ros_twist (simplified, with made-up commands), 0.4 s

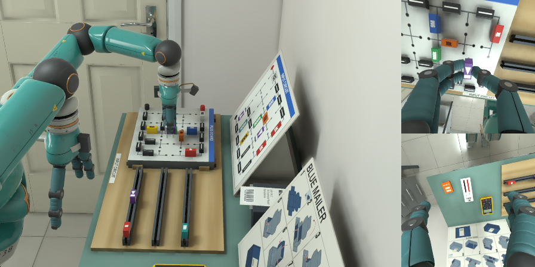R 372 -146 305, 0 0 -100, 0 100 0, 126, tips 0 -75 146, 12 74 147, -12 74 147. L 429 447 115, 0 5 -100, 24 -97 -5, 8, tips 0 13 145, 12 -12 146, -12 -13 146. Base. Camera 730 -906 931, -13 84 -52, 99 16 2

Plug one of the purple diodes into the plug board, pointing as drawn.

right_twist: {linear: {x: 0.000, y: 0.000, z: 0.000}, angular: {x: 0.00, y: 0.00, z: 0.00}}
right_gripper: {position: 0.126}
right_thumb: {thumb_x: 0.000, thumb_y: 0.000, thumb_z: 0.000}
right_index: {index_x: 0.000, index_y: 0.000, index_z: 0.000}
right_middle: {middle_x: 0.000, middle_y: 0.000, middle_z: 0.000}
left_twist: {linear: {x: -0.003, y: 0.035, z: -0.006}, angular: {x: 0.00, y: 0.00, z: -0.18}}
left_gripper: {position: 0.000}
left_thumb: {thumb_x: 0.000, thumb_y: 0.000, thumb_z: 0.000}
left_index: {index_x: 0.000, index_y: 0.000, index_z: 0.000}
left_middle: {middle_x: 0.000, middle_y: 0.000, middle_z: 0.000}
cmd_vel: {linear: {x: 0.000, y: 0.000}, angular: {z: 0.000}}
